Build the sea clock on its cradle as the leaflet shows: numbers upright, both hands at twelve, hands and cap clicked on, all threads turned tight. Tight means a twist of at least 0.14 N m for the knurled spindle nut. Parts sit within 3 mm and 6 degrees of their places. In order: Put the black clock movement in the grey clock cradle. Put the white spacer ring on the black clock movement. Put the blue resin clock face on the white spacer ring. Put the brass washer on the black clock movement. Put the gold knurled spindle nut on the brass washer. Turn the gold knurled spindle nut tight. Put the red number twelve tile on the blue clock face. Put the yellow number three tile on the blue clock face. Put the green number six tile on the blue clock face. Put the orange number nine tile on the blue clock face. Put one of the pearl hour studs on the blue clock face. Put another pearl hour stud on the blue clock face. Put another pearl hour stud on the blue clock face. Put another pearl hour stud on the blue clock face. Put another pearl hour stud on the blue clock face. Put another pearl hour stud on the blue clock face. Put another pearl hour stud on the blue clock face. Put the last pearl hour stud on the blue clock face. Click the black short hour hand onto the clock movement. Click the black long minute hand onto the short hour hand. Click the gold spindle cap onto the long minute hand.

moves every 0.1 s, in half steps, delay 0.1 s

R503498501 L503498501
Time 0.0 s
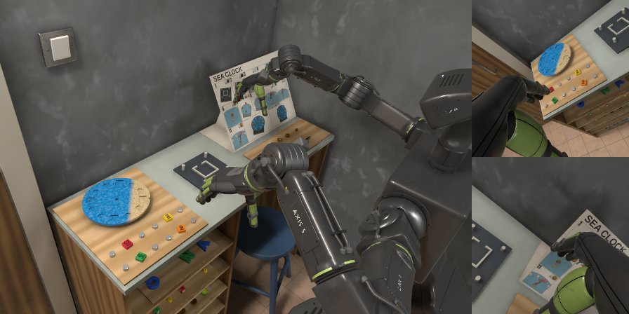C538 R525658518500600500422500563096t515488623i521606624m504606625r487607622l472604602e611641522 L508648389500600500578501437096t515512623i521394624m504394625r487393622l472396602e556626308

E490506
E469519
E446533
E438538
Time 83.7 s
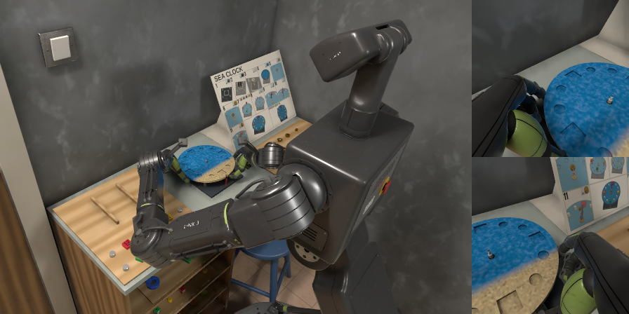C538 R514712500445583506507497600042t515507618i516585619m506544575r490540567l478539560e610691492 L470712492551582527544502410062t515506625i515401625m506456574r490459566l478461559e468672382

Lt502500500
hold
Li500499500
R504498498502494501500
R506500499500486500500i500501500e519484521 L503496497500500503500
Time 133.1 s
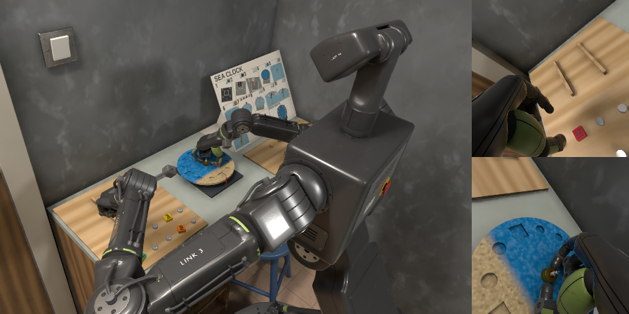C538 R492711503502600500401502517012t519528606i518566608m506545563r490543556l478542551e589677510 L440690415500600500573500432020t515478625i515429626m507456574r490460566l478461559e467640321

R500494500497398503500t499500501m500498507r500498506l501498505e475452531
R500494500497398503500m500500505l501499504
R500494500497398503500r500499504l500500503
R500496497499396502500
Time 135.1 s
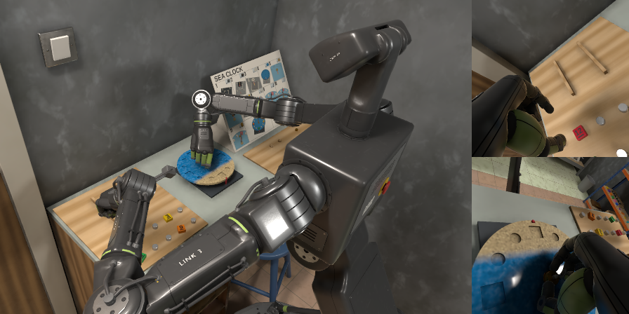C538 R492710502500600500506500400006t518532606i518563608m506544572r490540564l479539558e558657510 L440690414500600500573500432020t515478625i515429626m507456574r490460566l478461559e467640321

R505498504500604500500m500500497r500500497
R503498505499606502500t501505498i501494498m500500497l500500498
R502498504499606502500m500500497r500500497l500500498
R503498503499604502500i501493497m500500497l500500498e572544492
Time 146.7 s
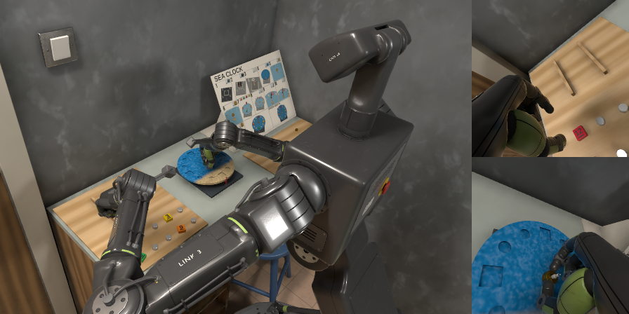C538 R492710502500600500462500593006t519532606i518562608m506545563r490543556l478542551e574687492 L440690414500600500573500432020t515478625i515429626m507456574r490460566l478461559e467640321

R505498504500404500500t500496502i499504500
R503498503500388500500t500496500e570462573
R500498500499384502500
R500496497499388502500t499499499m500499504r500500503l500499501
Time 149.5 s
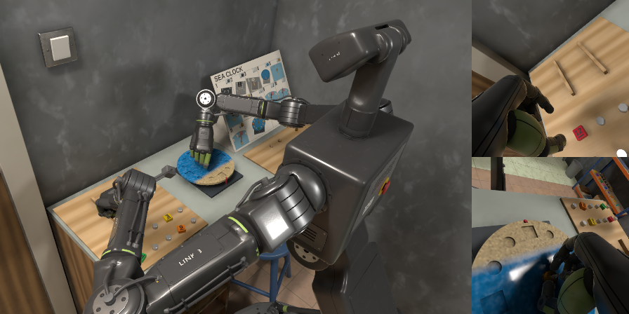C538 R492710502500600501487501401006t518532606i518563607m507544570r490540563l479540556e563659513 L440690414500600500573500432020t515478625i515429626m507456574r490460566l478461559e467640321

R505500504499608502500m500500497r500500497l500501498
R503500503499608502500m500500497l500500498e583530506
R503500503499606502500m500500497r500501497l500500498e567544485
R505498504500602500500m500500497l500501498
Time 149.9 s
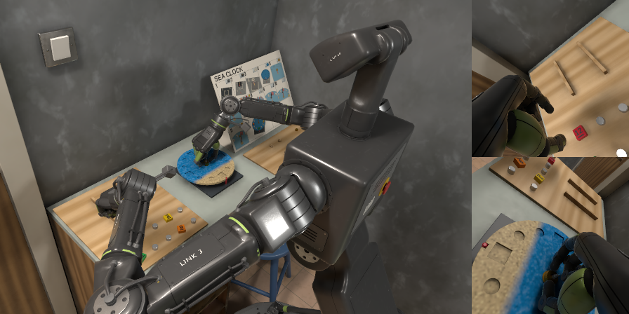C538 R492710502500600500420501440006t517533606i518563607m507544566r490540559l479541554e584666516 L440690414500600500573500432020t515478625i515429626m507456574r490460566l478461559e467640321

R505498504500602500500t501504498m500501498l500501498e526540475
R505500504500604500500m500501498r499501499
R504500501500606500500
R504500501500608500500r499501499
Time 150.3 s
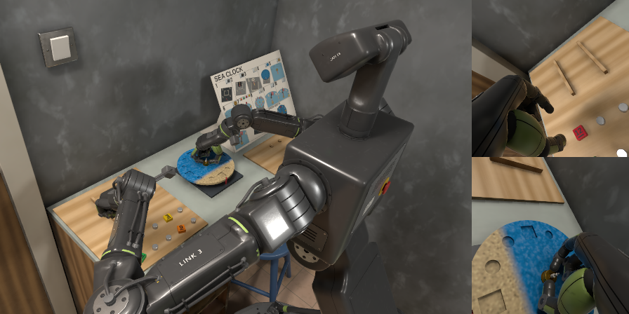C538 R492710502500600500401501513006t517533605i518563607m507545563r490541557l478542551e590676511 L440690414500600500573500432020t515478625i515429626m507456574r490460566l478461559e467640321

R504500501500608500500r500501499
R504500501500608500500
R504500501501598498500t501505498r500501499
R504500501501558498500
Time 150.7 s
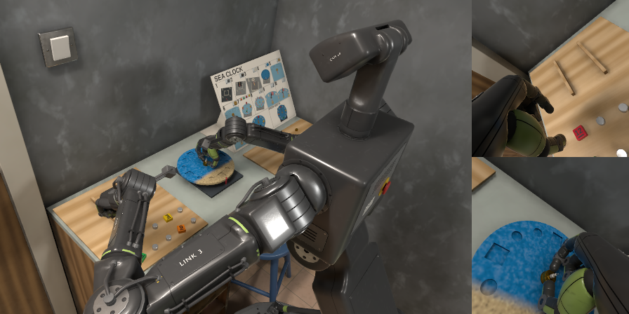C538 R492710502500600499440500580006t518533605i519562607m507545563r490542556l478542551e579685498 L440690414500600500573500432020t515478625i515429626m507456574r490460566l478461559e467640321

hold
R504498501500502500500
hold
hold
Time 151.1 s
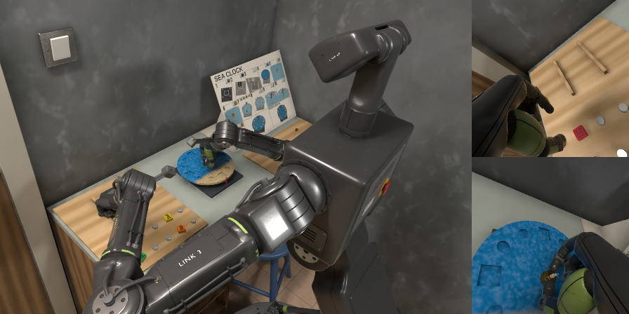C538 R492710502500600500463500593006t518533605i519562607m507545563r490543556l478542551e574686493 L440690414500600500573500432020t515478625i515429626m507456574r490460566l478461559e467640321

R502500501500492500500t500504499i500496499
R502502501500478500500t500501500i500499500
R500502503500440500500t500499500i500501500
R500502503500404500500t500496502i500504500e565474563
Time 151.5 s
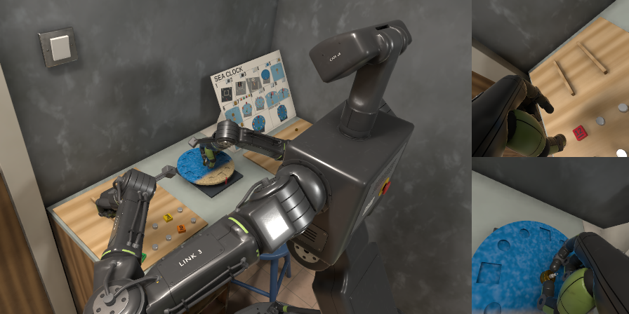C538 R492710502500600500457500590006t518532606i518562607m507545563r490543556l478542551e575686494 L440690414500600500573500432020t515478625i515429626m507456574r490460566l478461559e467640321

R502500501500388500500t499497501
R503498500500386500500t499498500i500502500
R501496498499388502500t499499499m500499502r500499502l500499501
R500494497497392503500m500499506r500499504
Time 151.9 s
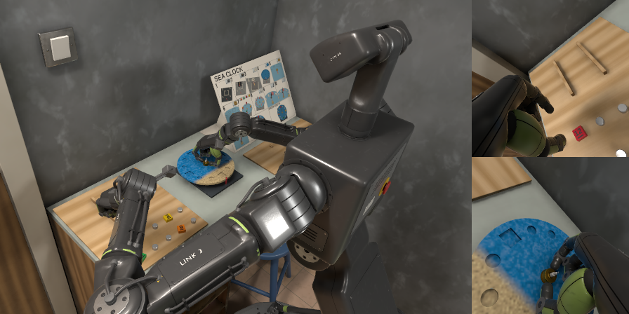C538 R492711503502600501407502536011t518529607i518566607m507545563r490543556l478542551e588679507 L440690415500600500573500432020t515478625i515429626m507456574r490460566l478461559e467640321

R498494499497396503500l501498505
R500496500497400503500i499500500m500500505
R500494500497400503500r500500502
R500494500497398503500r500500502
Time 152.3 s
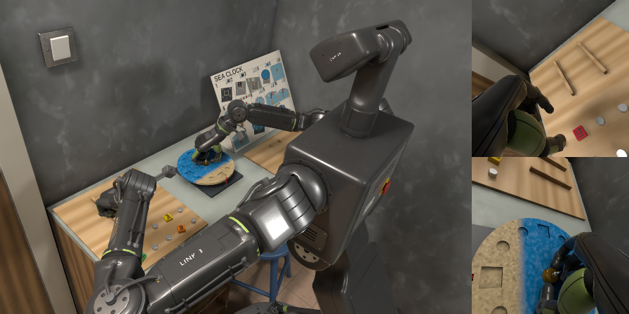C538 R492711503502600501408502461011t518528606i518566607m507544569r490542560l479539555e587669515 L440690414500600500573500432020t515478625i515429626m507456574r490460566l478461559e467640321

R500496500499396502500l500500501
R501498498500390503500i500499500r500499501
R500496497500388503500e394450478
R500496497500388500500m500500501r500499501
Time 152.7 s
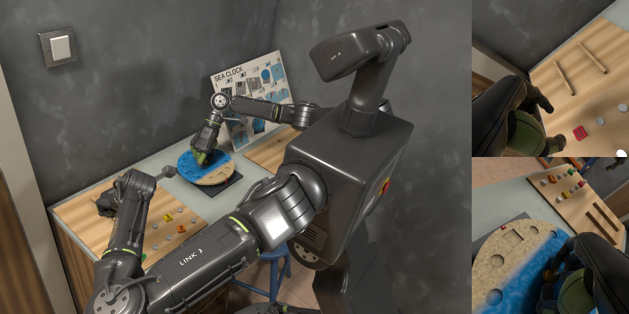C538 R492711502500600500463500407012t518528606i517566607m507544570r490541562l479539557e570663514 L440690414500600500573500432020t515478625i515429626m507456574r490460566l478461559e467640321

R503494500500404500500
R504496498500448500500m500500502r500500502l500500501
Rm500500502r500500502l500500502
Rm500500503r500500502
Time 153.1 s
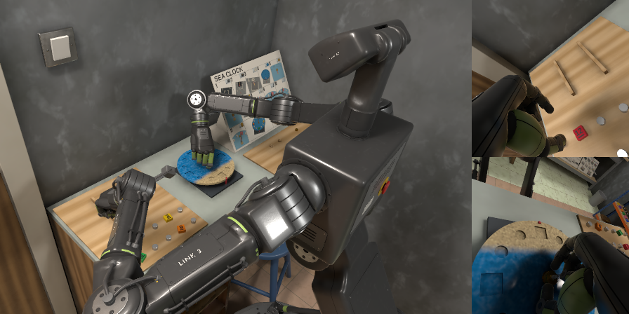C538 R491710502500600499526499404011t518528606i517566607m507544571r490541563l478539557e553654508 L440690414500600500573500432020t515478625i515429626m507456574r490460566l478461559e467640321

Rr500500502
Rl501500501
Rt500503500i500497500
R500498500t500505500i501495500
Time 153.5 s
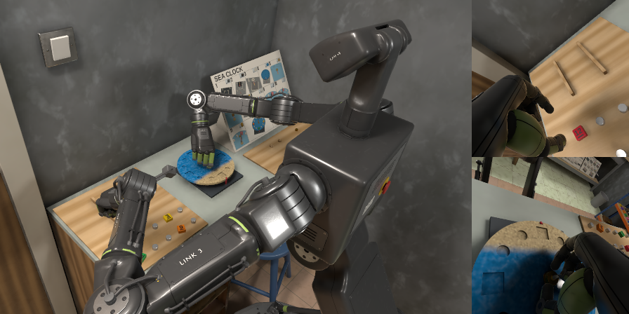C538 R492710502500600500527500404011t518528606i517566608m507544574r490541565l478539559e552654508 L440690414500600500573500432020t515478625i515429626m507456574r490460566l478461559e467640321

R502498501500504500500
R502498501500510500500t500501499i500499499
R503500503500514500500t500502499i500497498m500500498r500500498l500500498
R503498503500522500500t501504498i501495497m500500497r500500497
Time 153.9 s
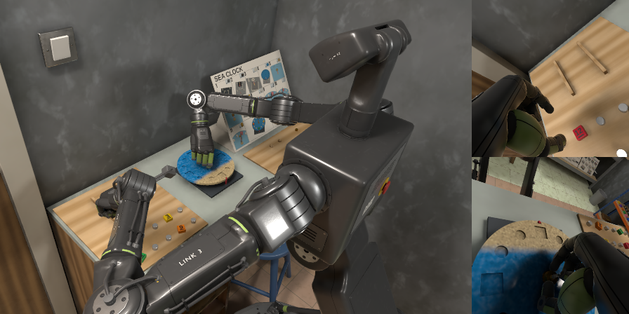C538 R491710502500600500523500403006t517532606i518563608m507544574r490541566l479539559e553655508 L440690414500600500573500432020t515478625i515429626m507456574r490460566l478461559e467640321

R502498501500532500500m500500497l501500497
R502498501502560501500t501504498i501493497m500500497r500500497e556520530
R503498503500588503500m500500497r500500497l501500498
R502498504499604502500m500500497l500500498
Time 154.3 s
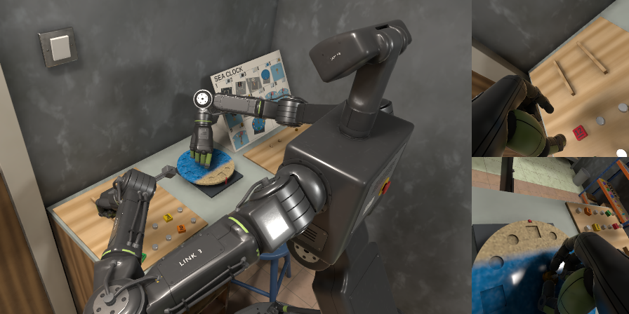C538 R492710502501600501496501400006t517533605i518563607m507544570r490540562l479539556e560658512 L440690414500600500573500432020t515478625i515429626m507456574r490460566l478461559e467640321

R502498504499610502500m500500497r500500497l500500498
R501498506499608502500m500500497l500500498
R503498503499604502500m500500497r500501497l500501498e575536497
R504498501499602502500t501504499i501494498m500500497l500501498e556564466
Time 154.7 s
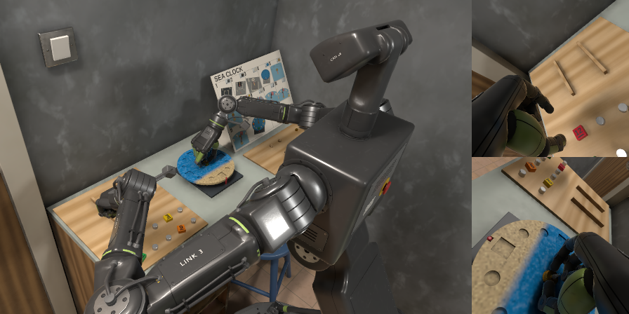C538 R492710502501600501434501425006t517533605i518563607m507544567r490540560l479539554e581665517 L440690414500600500573500432020t515478625i515429626m507456574r490460566l478461559e467640321

R506498502499604502500m500501498e538572451
R505500504500606500500m500501498r499501499l500501499
R504502501500608500500r499501499l500501499
R506502499500608500500
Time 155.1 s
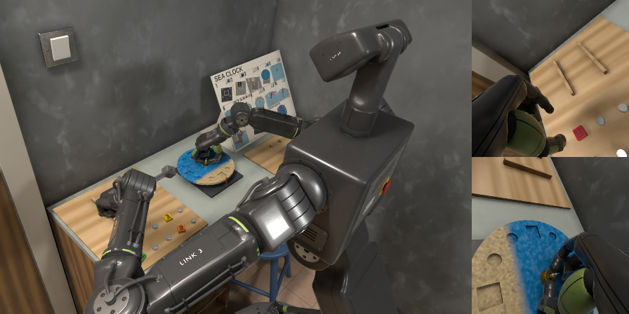C538 R492710503501600500400501502006t516533605i518562607m507545563r490541557l479541552e589677509 L440690414500600500573500432020t515478625i515429626m507456574r490460566l478461559e467640321

R504502498500608500500
R504502498501610498500r500501499
R502504494501608498500
R499502494501580498500e437510454
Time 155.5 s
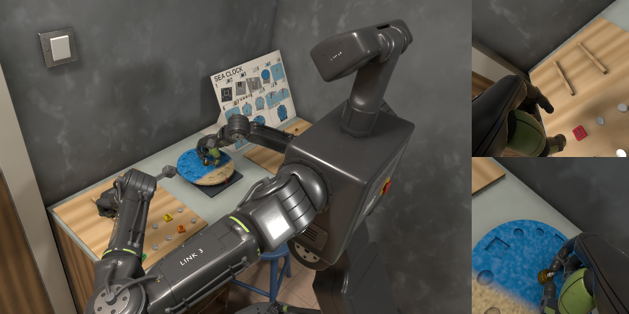C538 R493710503500600499432500574006t516532606i518561607m507545563r490542556l478541551e581686496 L441690414500600500573500432020t515478625i515429626m507456574r490460566l478461559e467640321

R497502495501538498500
Rt504505498i500497499
hold
hold
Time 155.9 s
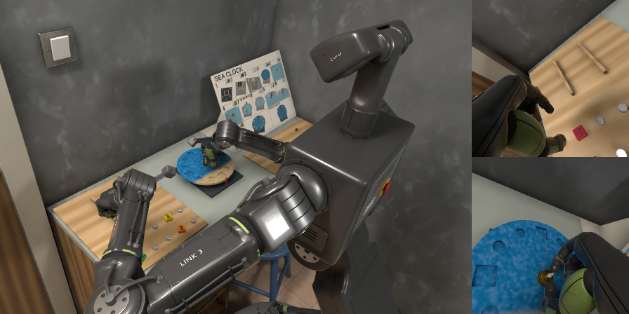C538 R493710503500600500464500593005t514532606i518560607m507545563r490543556l478541551e574688490 L440690414500600500573500432020t515478625i515429626m507456574r490460566l478461559e467640321

R497502497498494499500t502502499i500499500
R495502496498486499500t500499500i500500499
R495504496500456500500t500497501i500502500
R497504497500418500500t500496500i500503500
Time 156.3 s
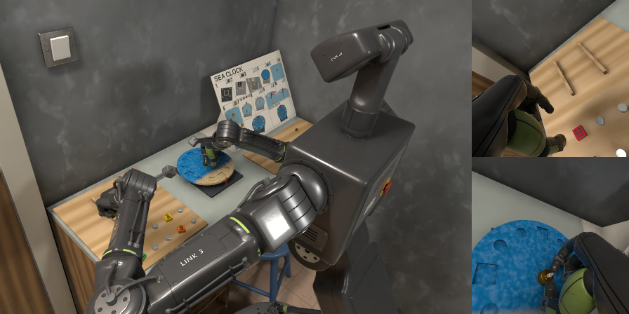C538 R493710502500600500460500591005t514533606i518561607m507545563r490543556l478541551e574687491 L440690414500600500573500432020t515478625i515429626m507456574r490460566l478461559e467640321

R502502501501394498500e568468571
R504498501500386500500t500498500
R503496500499386502500i500501500m500500502r500499501l500499501
R501496498499390502500t501499500m500499505r500498503l501498502
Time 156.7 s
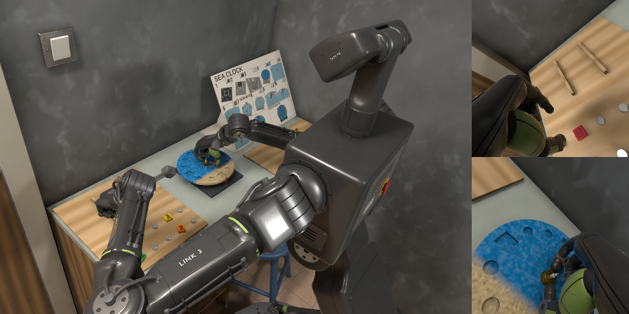C538 R492711502501600500410501544011t514529606i518564607m507545563r490543556l478541551e587682504 L440690414500600500573500432020t515478625i515429626m507456574r490460566l478461559e467640321

R501496498499396502500i499501501
R503496500499400502500t501500500l500500502
R503496500499398502500r500500501l500500501
R502496501499396502500r500500501l500500501
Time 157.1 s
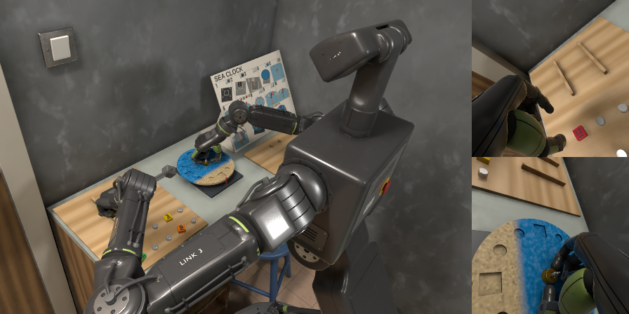C538 R492711502501600501405501468012t515528606i517566608m507544567r490541559l479540553e588672513 L440690414500600500573500432020t515478625i515429626m507456574r490460566l478461559e467640321

R500496500499392502500i500499499
R501496498499388502500
R501498498499388502500e393452482
R501498498500388500500
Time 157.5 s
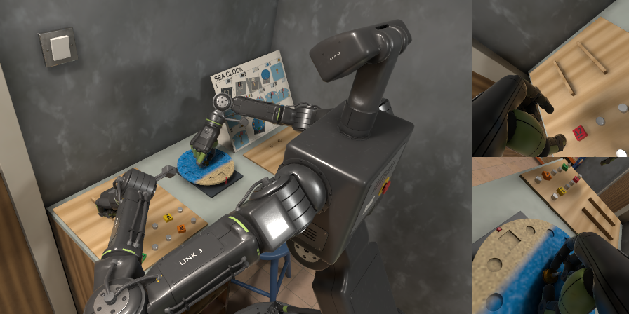C538 R492711502500600501457501410012t515528606i517566607m507544568r490541560l478540554e572664514 L440690414500600500573500432020t515478625i515429626m507456574r490460566l478461559e467640321

R500496500500394500500
R501494498500434500500
R503496500500476500500
Rt501500500m500500502r500500502l501500502
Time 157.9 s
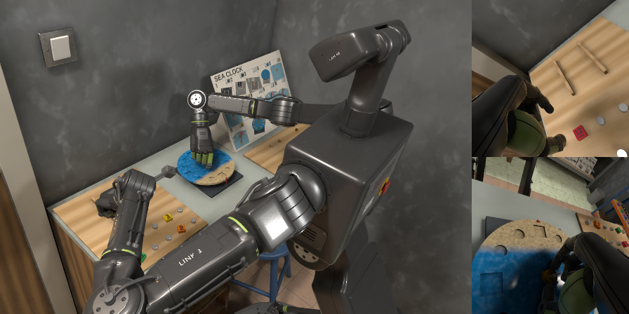C538 R491710502500600499525499403012t515528606i518565607m507544568r490541560l478540554e552655507 L440690414500600500573500432020t515478625i515429626m507456574r490460566l478461559e467640321

R504498501t502500500i500501500m500500504r500501503l500500503
Rt502505500i500496501m500500506r500500506l501500505
R503498500503502500500
R503498500502504501500r500499503
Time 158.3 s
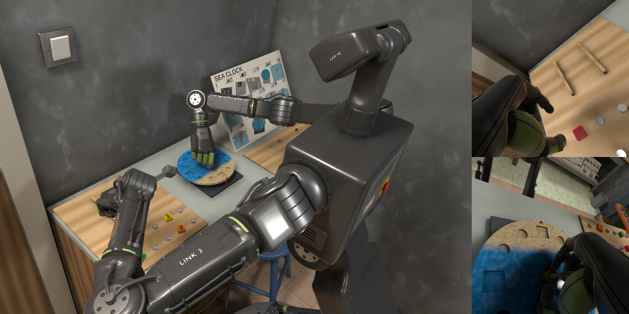C538 R492710502500600499527499404010t517529606i518565607m507544571r490541563l478539557e552655507 L440690415500600500573500432020t515478625i515429626m507456574r490460566l478461559e467640321

R503500500500506500500i500501500l500500501
R503500500500510500500t501501499i501496498
R503500500500516500500t501508495i502489494m500500498r500500497l500500498
R504498501500522500500t502511494i503486493m500500497
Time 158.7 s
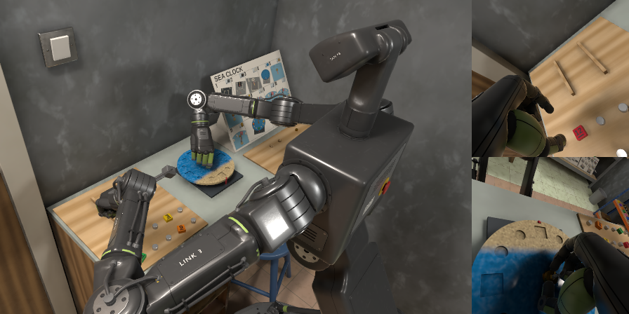C538 R491710502500600500523500403006t517532606i518563608m507544574r490540566l479539560e553656508 L440690414500600500573500432020t515478625i515429626m507456574r490460566l478461559e467640321

R503498503500532500500t501509495i502488494m500500497r500500497l501500497
R503498503500544500500t502511494i502487493m500500497r500500497l501501497e540514520
R503498503499548502500t503513493i502485492m500500497r500500497
R503498503499548502500t504515492i503484491m500500497r500500497l500500498
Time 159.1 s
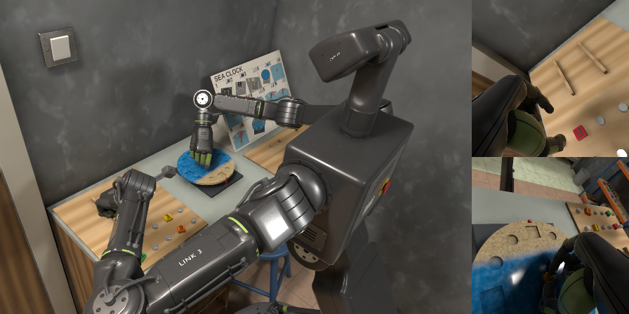C538 R491710502500600500499500400006t516532606i518562608m507544570r490540563l479540556e559658511 L440690414500600500573500432020t515478625i515429626m507456574r490460566l478461559e467640321

R503498503500550500500t505517491i503483490m500500497r500500497l500500498
R503498503500550500500m500500497l500500498
R503498503499548502500m500500497r500501497l500501498
R503498503499548502500m500500497l500501498
